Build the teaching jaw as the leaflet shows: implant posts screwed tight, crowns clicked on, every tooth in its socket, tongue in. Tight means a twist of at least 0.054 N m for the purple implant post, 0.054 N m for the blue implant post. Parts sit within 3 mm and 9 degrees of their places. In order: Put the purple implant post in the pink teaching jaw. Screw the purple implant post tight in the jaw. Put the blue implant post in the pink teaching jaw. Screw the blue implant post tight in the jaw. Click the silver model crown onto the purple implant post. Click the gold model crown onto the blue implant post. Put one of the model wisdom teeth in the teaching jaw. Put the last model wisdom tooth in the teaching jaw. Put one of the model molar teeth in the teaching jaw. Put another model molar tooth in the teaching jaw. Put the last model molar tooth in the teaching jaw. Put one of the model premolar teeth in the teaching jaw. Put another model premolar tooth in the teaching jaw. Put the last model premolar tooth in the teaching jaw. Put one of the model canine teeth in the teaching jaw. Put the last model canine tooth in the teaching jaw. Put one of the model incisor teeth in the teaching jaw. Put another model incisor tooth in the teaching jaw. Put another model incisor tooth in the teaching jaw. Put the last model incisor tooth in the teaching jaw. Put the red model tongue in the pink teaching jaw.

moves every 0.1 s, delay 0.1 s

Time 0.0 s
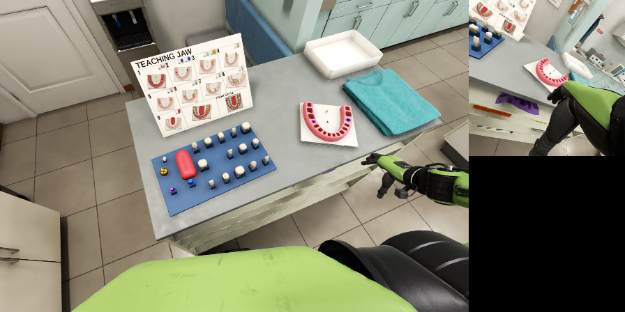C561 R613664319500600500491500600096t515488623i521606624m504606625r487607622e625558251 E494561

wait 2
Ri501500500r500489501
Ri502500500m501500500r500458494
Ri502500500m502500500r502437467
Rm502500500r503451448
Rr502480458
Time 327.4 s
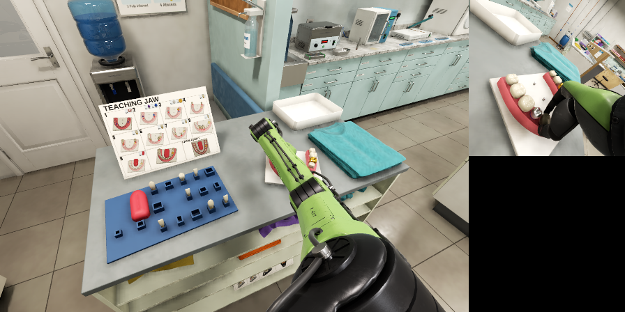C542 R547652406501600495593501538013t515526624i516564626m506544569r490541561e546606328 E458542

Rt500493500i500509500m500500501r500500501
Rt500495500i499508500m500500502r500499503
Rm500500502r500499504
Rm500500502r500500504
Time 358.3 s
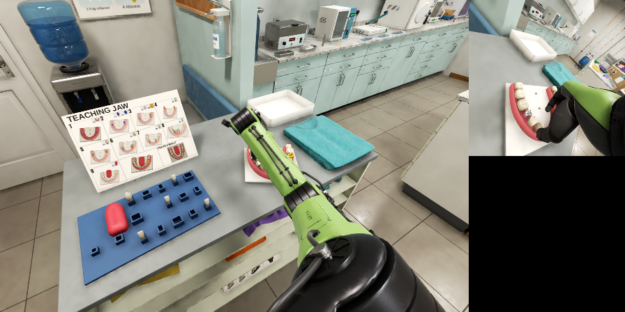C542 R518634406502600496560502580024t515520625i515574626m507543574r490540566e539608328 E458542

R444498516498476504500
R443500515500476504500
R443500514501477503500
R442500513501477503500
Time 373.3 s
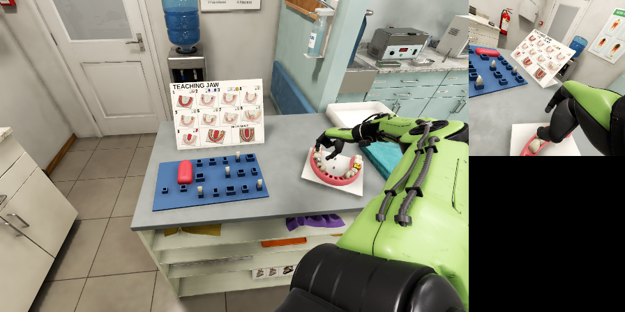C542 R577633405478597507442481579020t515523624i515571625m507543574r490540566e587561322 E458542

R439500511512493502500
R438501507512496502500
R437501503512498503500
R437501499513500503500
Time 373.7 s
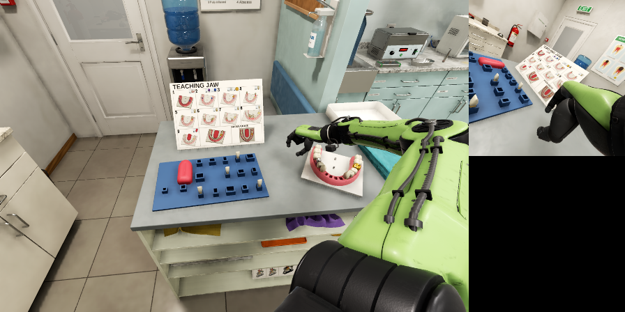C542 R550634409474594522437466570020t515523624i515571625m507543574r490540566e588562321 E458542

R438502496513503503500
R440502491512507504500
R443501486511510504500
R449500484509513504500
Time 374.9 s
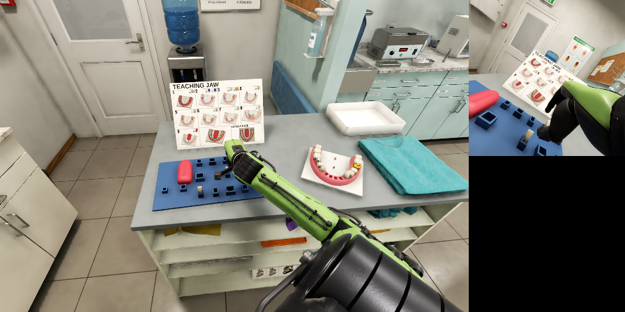C542 R490634392488592537488461591020t515523624i515571625m507543574r490540566e554622307 E458542

R450500475475504496500
R454500473476500495500
R462498474480497496500
R475498481486497497500
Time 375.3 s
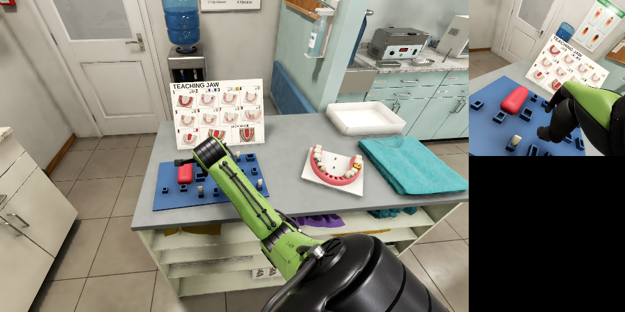C542 R471634380494600505488494599020t515523624i515571625m507543574r490540566e523625310 E458542

R489499491
hold
R500501500500500500500
hold
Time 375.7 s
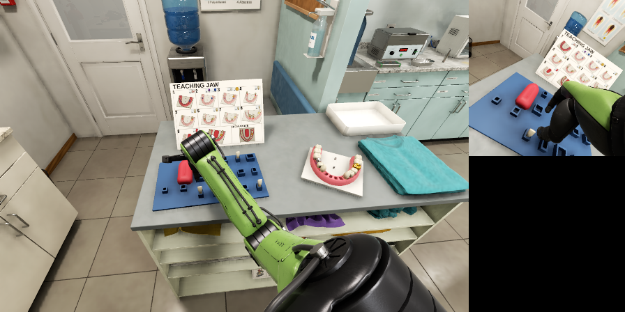C542 R468634377495600499487500599020t515523624i515571625m507543574r490540566e519625310 E458542

R499510498500499500500
R500527496
R502538496500499501500
R502538497500499501500
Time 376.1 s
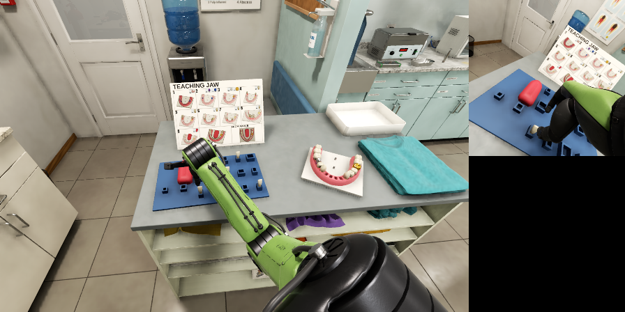C542 R468643376495600499485500599020t515523624i515571625m507543574r490540566e522628306 E458542

R501531499500499501500
R500523500500500501500
R500514500
hold
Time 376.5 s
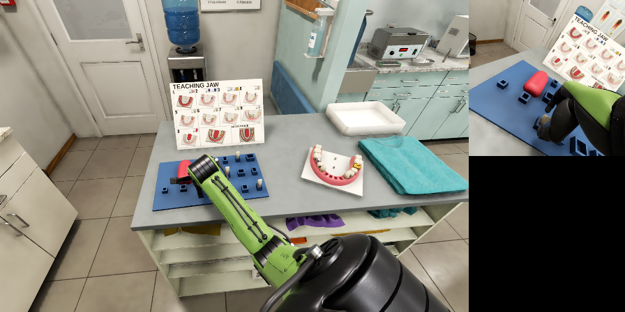C542 R468654376494600498484501599020t515523624i515571625m507543574r490540566e524630302 E458542

R500501499
hold
R500500500
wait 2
R500499501t500504500i500496500
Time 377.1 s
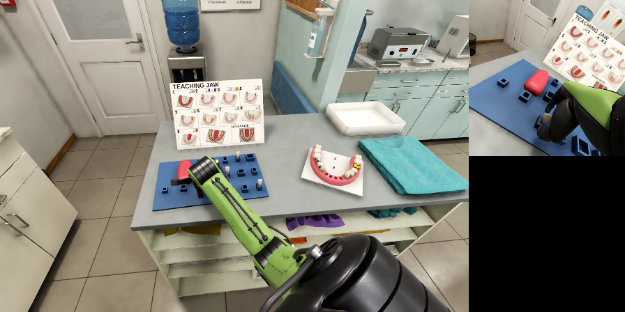C542 R468654376494600498484501599020t515523624i515571625m507543574r490540566e524630302 E458542

R500499502
Rt500504500i500496500
Rt500503500i500496500
Rt499503500i500496500
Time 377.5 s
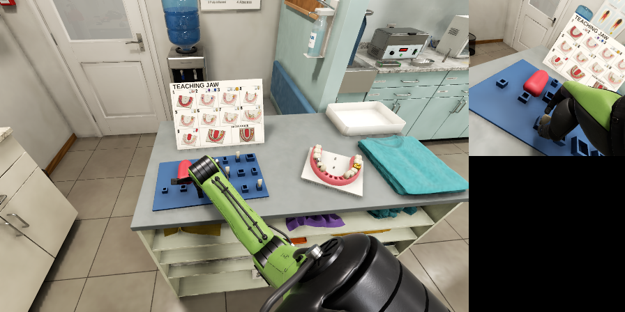C542 R468654377494600498485501599013t516527624i515566625m507543574r490540566e524630302 E458542

Rt499503500i500495500
Rt499503500i500495500
Rt500503500i500495500
Rt500503500i500495500
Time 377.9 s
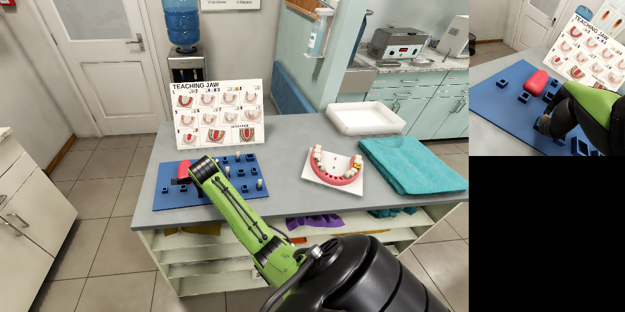C542 R468654377494600499485500599006t515531624i515561626m507543574r490540566e524630302 E458542

R500499500t501504500i501495500
Rt501502500i501497499
R499499500t501503499i501496498m500500498r500500498
R499496500t500506498i501494498m500500497r500500497
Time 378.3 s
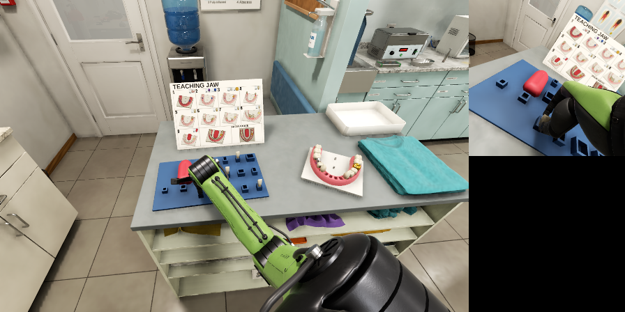C542 R468654377494600499485500599005t515531625i516559625m507543574r490540565e524630303 E458542

R500492500m500500497r500500497
R500490500t500506499m500500497r500500497
R500491500
R500491500500500499500
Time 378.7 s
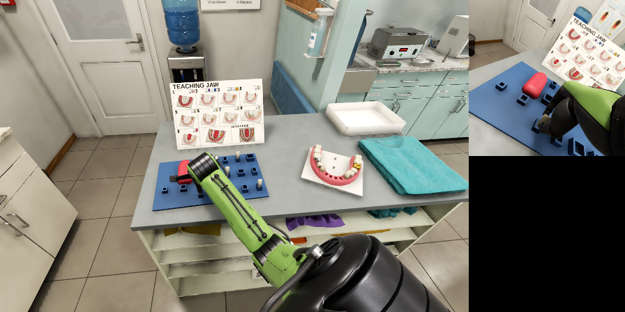C542 R468650377494600499485500599004t515532624i516559626m507544570r490541561e523629304 E458542

R500489499
R500483499
R500476500500500499500
R499468500500500498500
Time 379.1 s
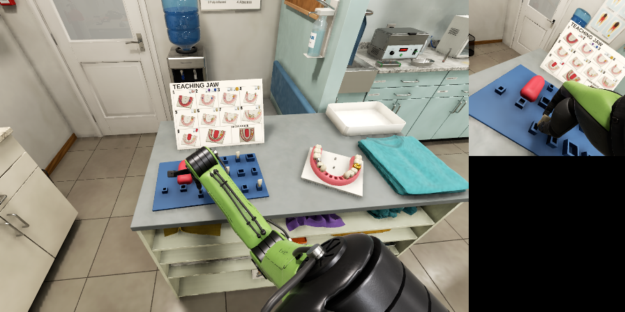C542 R468645376495600499485500599004t515532625i516559626m507544569r490540561e522628305 E458542

R499467500
R500478500
R500492500
hold
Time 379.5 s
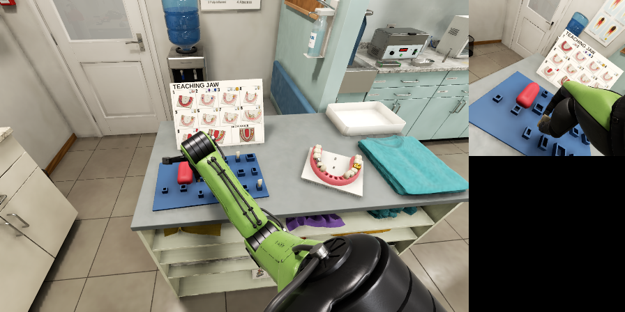C542 R468634377497600499485500599004t515532625i516559626m507544569r490540561e519625310 E458542

hold
R515501515500507499500
R530501531500514497500
R541500540499518497500
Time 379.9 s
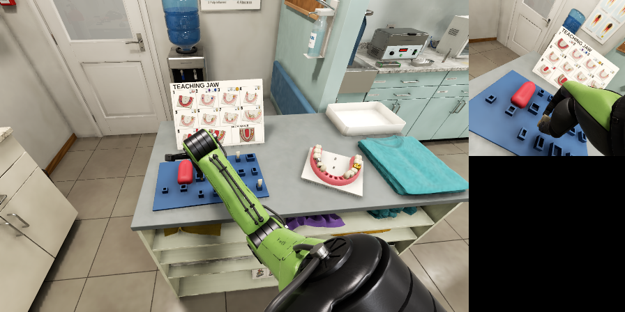C542 R473634381498600499492501600004t515532625i516559626m507544569r490540561e521624312 E458542

R547500543499520497500
R550499544500521497500
R551499543501521498500
R552499541501521499500
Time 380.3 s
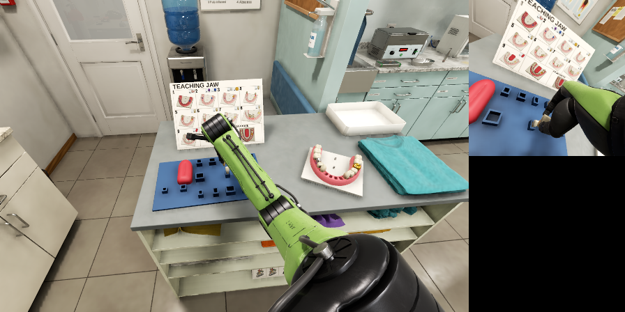C542 R495634402502600498525502597004t515532625i516559626m507544569r490540561e530613324 E458542

R554499540501521500500
R555499538502520501500
R554499535503519502500
R548499528503517502500
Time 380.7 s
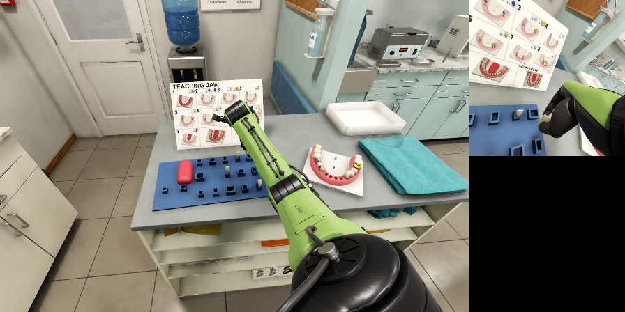C542 R517634418500600499553501585004t515532625i516559626m507544569r490540561e535603332 E458542

R539500521503513502500
R523500511502508501500
R508499503
hold
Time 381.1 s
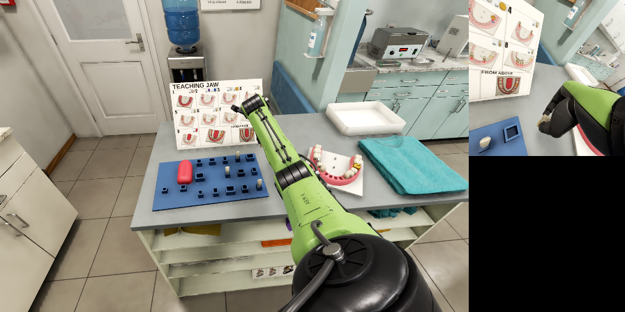C542 R528634424497600501564501577004t515532625i516559626m507544569r490540561e537598334 E458542

hold
hold
hold
B497500495
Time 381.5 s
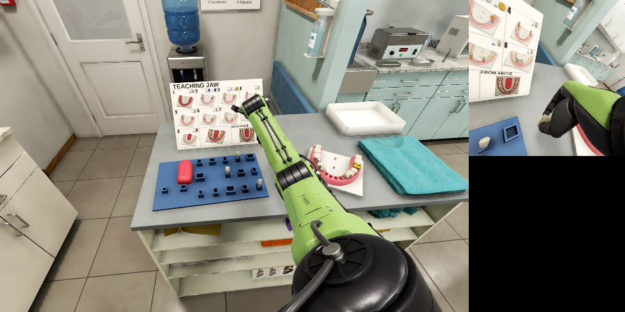C542 R528634424498600502564500577004t515532625i516559626m507544569r490540561e537598334 E458542

B490500481
R502499499 B480501464
Rt501506499i500495499m500500499r500501500 B472501450
R505498498 B468501444
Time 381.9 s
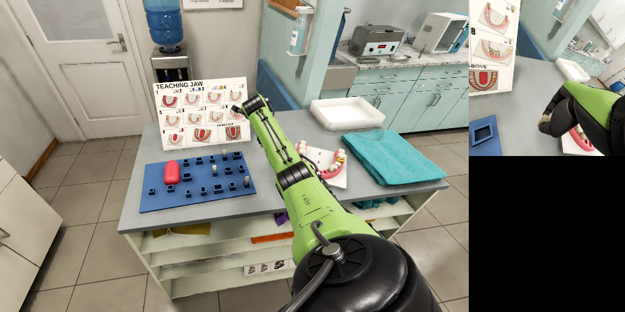C542 R529634424498600501564500577004t515532625i516559626m507544569r490541561e538598334 E458542

B468501444
B472501449
B479501463
R497501501 B489500481
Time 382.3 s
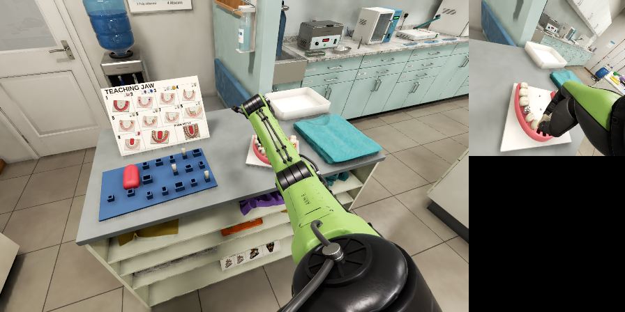C542 R528634425498600502564500577004t515533625i516559626m507544569r490541561e537598335 E458542

R497501501
R495501501
hold
hold
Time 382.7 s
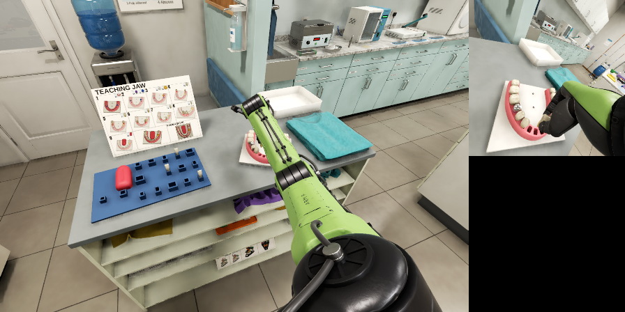C542 R528634424498600501564500577004t515533625i516559626m507544569r490541561e538598334 E458542

hold
hold
hold
hold
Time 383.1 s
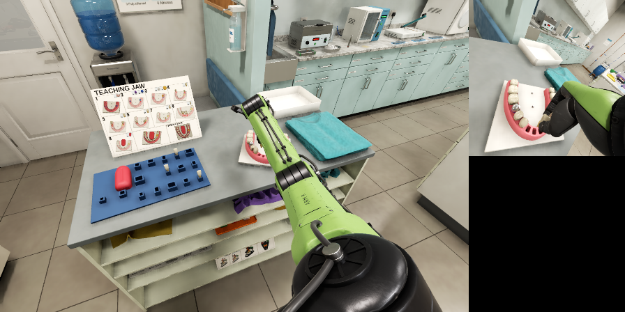C542 R528634424498600502564500577004t515533625i516559626m507544569r490541561e537598334 E458542

hold
R498510501504499500500
R497520502507498501500
R497524501506498501500
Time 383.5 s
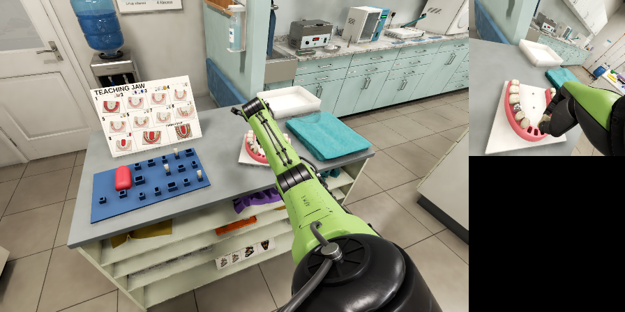C542 R527637425497600505563498578004t515533625i516559626m507544569r490541561e538600334 E458542

R499521500503499501500
R499513500
hold
hold
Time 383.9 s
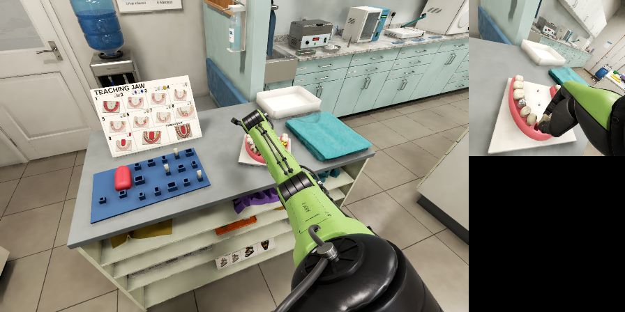C542 R527644425496600509562496579004t515533625i516559626m507544569r490541561e539604331 E458542

hold
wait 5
R500501500499500500500
R500504500497499500500
R499509500
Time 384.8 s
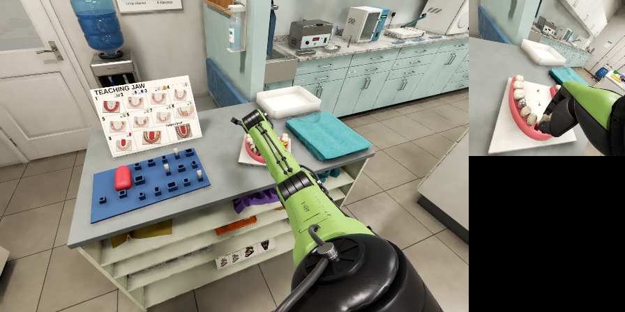C542 R527644425496600508562496579004t515533625i516559626m507544569r490541561e539604331 E458542

R500512500
R500513499
R500512499501500501500
R500511500
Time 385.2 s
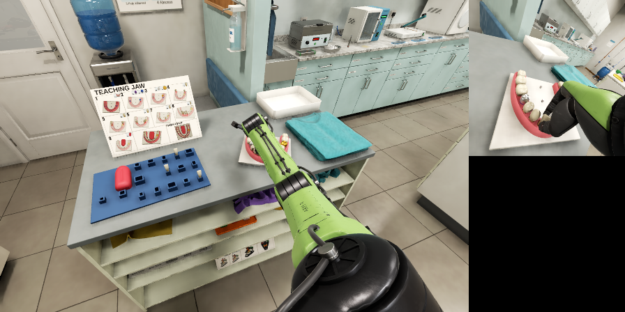C542 R527650425495600507561498579004t515533625i516559626m507544569r490541561e537604331 E458542

R500508500
R500504500
R500502500500500500500
hold
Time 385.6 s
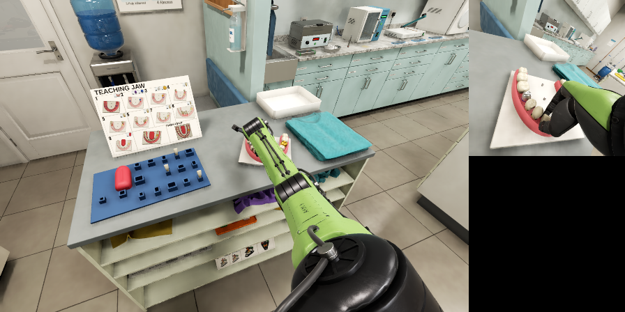C542 R527652425494600507561498579004t515533625i516559626m507544569r490541561e537605330 E458542

R500500499t499505498i501494498
hold
hold
R500500500
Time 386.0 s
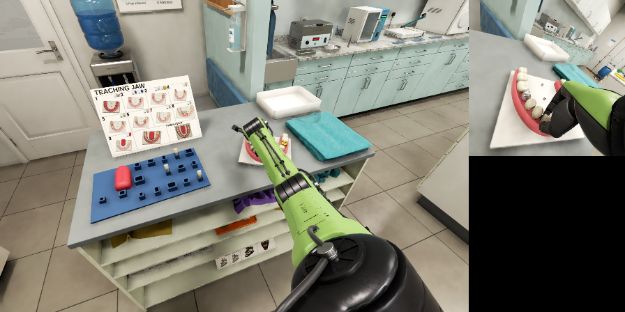C542 R527652425494600507561498579004t515533624i516559626m507544569r490541561e537605330 E458542

hold
Rt501504499i501495499
Rt500501500i500499500
Rt500499500i500501500
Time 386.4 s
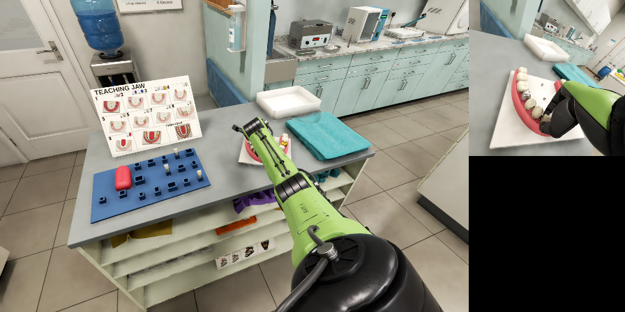C542 R527652425494600507561498579004t515532624i516559626m507544569r490541561e537605330 E458542

Rt500498500i500502500
Rt500497500i500503500
Rt500496500i499504500
Rt500491500i499510499m500500502r500499502
Rt500494500m500499503r500499504
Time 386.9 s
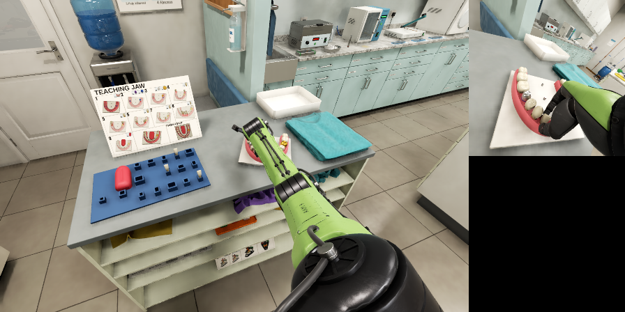C542 R527652425494600507561498579009t514529624i516563626m507544569r490541561e537605330 E458542

Rm500499503
Ri500502500m500500502r500500503
Rm500500502
hold
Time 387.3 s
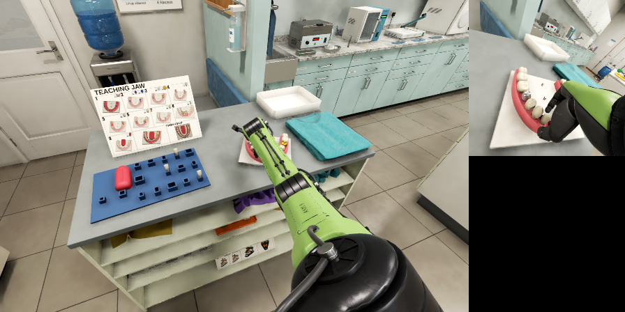C542 R527652425494600507561498579019t514523624i515571625m507543572r490540566e537605330 E458542

R500499500t501500500m499501502
hold
R500498500
R500492500500500499500
R499483500499500499500
R499470500499500498500
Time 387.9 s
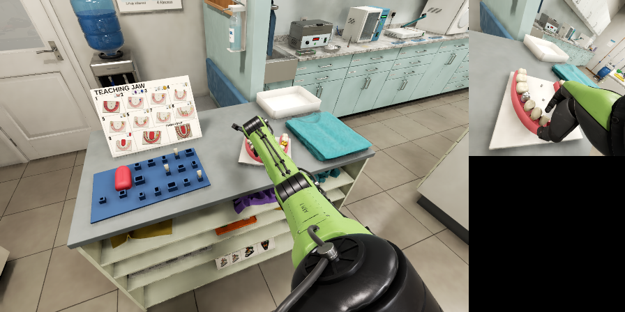C542 R527649425495600506561498579020t515523624i515571625m506544574r490540566e537604331 E458542

R495461499498499498500
R478464497497493498500
R459475494496487499500
R446488492496482500500
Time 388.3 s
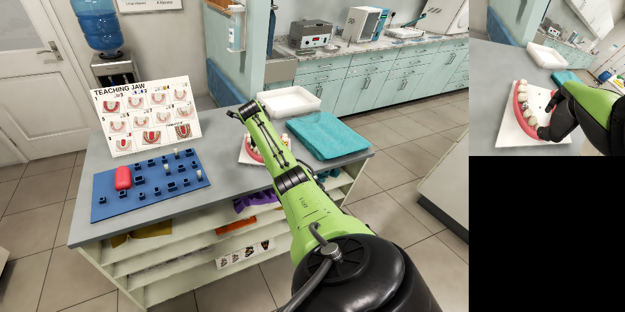C542 R521636424497600503555499583020t515523624i515571625m506544574r490540566e536601333 E458542

R441496490496480500500
R439500488496480500500
R439499487497480501500
R439500486498480501500
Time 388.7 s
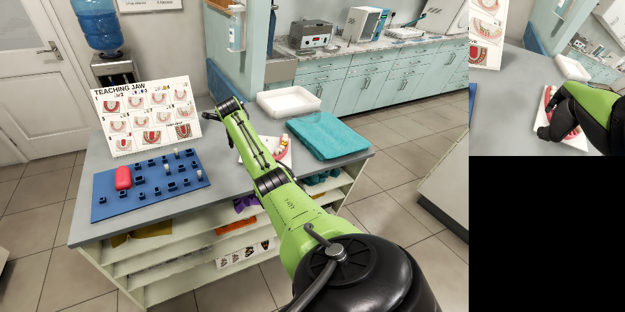C542 R496634419497600496529504596020t515523624i515571625m506544574r490540566e524602333 E458542

R439500485498480501500
R439500484499480501500
R440499483500480501500
R441500481500480501500
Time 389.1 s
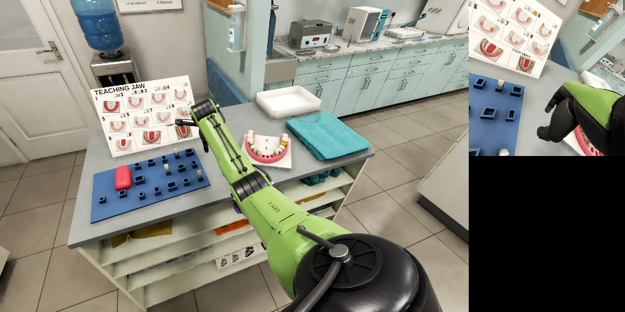C542 R470634412498600494499506600020t515523624i515571625m506544574r490540566e510603330 E458542

R440500481500480501500
R440501479501480501500
R441500478502481501500
R443500477503481501500
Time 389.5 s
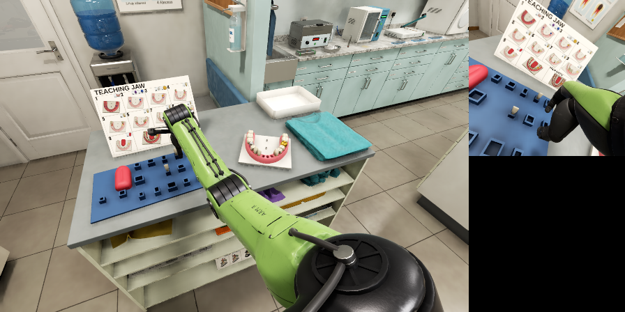C542 R445634404499600494469505595020t515523624i515571625m506544574r490540566e497602326 E458542

R445499477503482501500
R453500478503484501500
R462500481502488501500
R479500489501493501500
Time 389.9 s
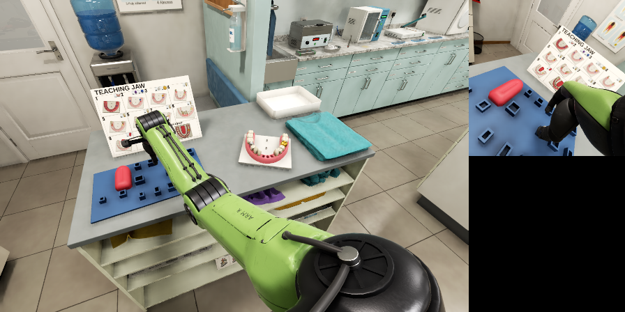C542 R423634395499600499446501584020t515523624i515571625m506544574r490540566e485599321 E458542

R492500496
R499500499
hold
R500500500500500500500 B499500499
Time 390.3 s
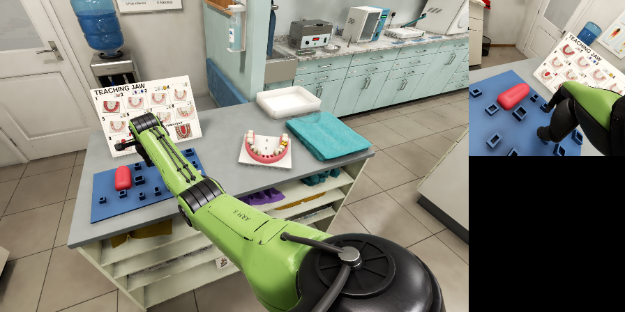C542 R420634393499600499443500582020t515523624i515571625m506544574r490540566e482598320 E458542

B495500489
B487500471
R503499499 B479501453
R505497499 B474501443
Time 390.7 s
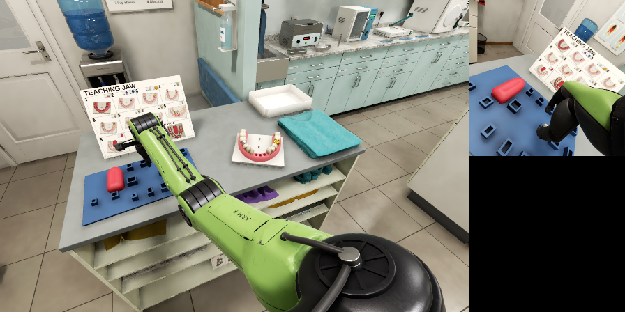C542 R420634393499600499443500582020t515523624i515571625m506544574r490540566e481598320 E458542

B475501445
B480501455
B488501473
R496503501
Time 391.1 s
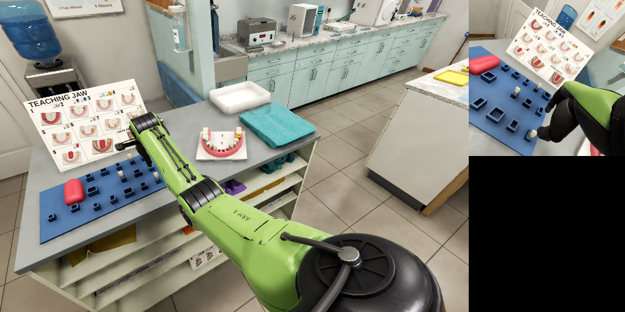C542 R420633393499600499443500582020t515523624i515571625m506544574r490540566e482598321 E458542

R496502500
R498501500
hold
hold
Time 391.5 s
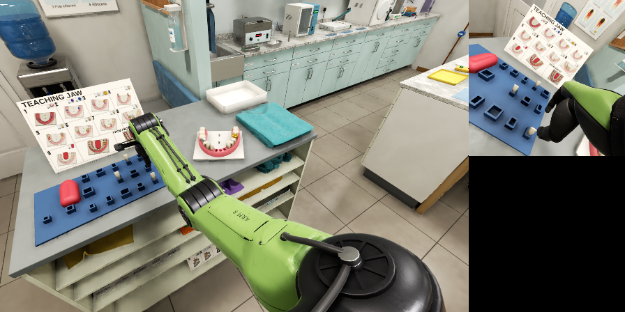C542 R420634393499600499443500582020t515523624i515571625m506544574r490540566e483598320 E458542

hold
hold
hold
R501518501
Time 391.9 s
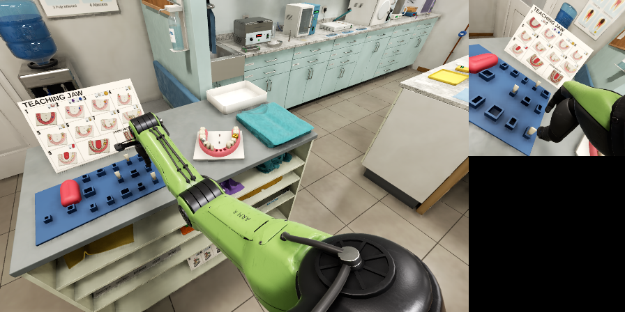C542 R420634393499600499443500582020t515523624i515571625m506544574r490540566e483598320 E458542

R502536502501499499500
R502541502
R501535501
R500527500
